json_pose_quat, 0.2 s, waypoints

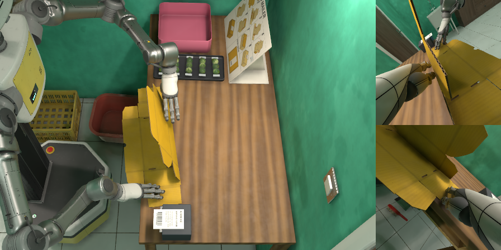R 484 -270 785, 1 -1 -100, 95 31 0, 42, tips 30 104 102, 29 155 105, 4 169 106, -19 156 105. L 591 144 880, 1 0 -100, -18 98 -1, 40, tips 30 -104 102, 29 -155 104, 5 -165 110, -19 -156 105. Base. Camera 668 -899 2418, 1 52 -85, 100 4 4
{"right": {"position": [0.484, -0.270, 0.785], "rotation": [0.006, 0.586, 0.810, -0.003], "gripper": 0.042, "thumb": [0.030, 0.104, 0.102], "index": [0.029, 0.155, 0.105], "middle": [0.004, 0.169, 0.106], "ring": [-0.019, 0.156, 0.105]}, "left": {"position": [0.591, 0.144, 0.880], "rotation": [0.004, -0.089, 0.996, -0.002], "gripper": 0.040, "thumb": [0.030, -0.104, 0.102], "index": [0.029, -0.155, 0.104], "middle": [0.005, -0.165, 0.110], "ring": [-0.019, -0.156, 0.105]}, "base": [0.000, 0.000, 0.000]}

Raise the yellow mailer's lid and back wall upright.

{"right": {"position": [0.479, -0.272, 0.772], "rotation": [-0.025, 0.587, 0.808, -0.036], "gripper": 0.027, "thumb": [0.030, 0.106, 0.100], "index": [0.028, 0.151, 0.109], "middle": [0.005, 0.149, 0.126], "ring": [-0.018, 0.152, 0.110]}, "left": {"position": [0.571, 0.126, 0.870], "rotation": [0.000, -0.071, 0.996, 0.062], "thumb": [0.030, -0.105, 0.101], "middle": [0.005, -0.166, 0.111]}}
